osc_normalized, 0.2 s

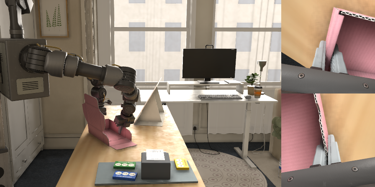R 563 -111 27, 3 50 -86, 100 -6 -1, 3. L 505 42 36, 0 0 -100, -6 -100 0, 11. Base. Camera -329 -1518 603, 58 79 -20, 80 -59 0

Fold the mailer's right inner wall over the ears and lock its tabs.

[0.000, 0.000, 0.000, 0.000, 0.000, 0.000, 0.98, -0.001, 0.021, 0.007, 0.000, 0.000, 0.000, 1.00, 0.000, 0.000, 0.000]
